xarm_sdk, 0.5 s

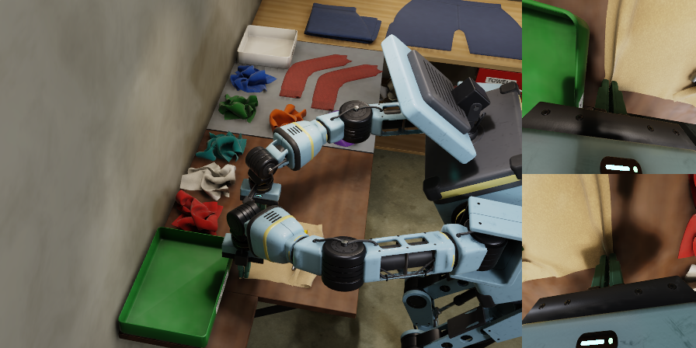R 633 14 13, 0 0 -100, 100 0 0, 4. L 632 234 13, 0 1 -100, -100 0 0, 4. Base. Camera 399 1349 1387, 13 -74 -67, -98 -20 3
right.set_servo_cartesian([633.0, 14.1, 13.2, 180.0, 0.0, 89.9])
right.set_gripper_position(31)
left.set_servo_cartesian([632.3, 234.0, 13.2, -180.0, 0.3, -90.2])
left.set_gripper_position(29)
base.move(0.0, 0.0, 0.0)

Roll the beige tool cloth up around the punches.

right.set_servo_cartesian([632.9, 14.1, 8.7, 180.2, -0.1, 89.9])
right.set_gripper_position(8)
left.set_servo_cartesian([631.4, 234.1, 8.2, -180.4, 0.5, -90.2])
left.set_gripper_position(5)
base.move(0.0, -0.2, 0.0)
